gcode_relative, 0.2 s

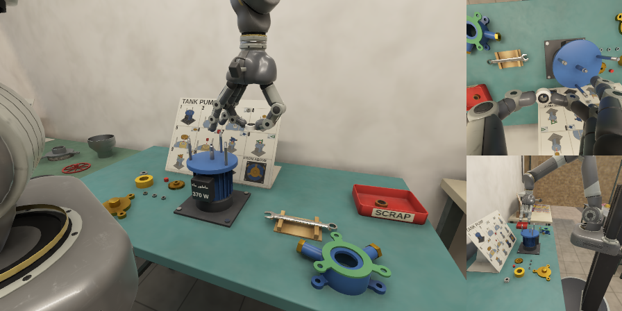R 529 75 234, 0 3 -100, -26 97 3, 24, tips 0 -26 158, 30 95 176, 0 21 160, -30 103 173. Camera 104 -285 371, 66 66 -36, 70 -71 -2

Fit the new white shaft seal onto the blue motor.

G91 G1 X-28.6 Y39.1 Z13.2 A0.1 B0.0 C2.9 S9.2
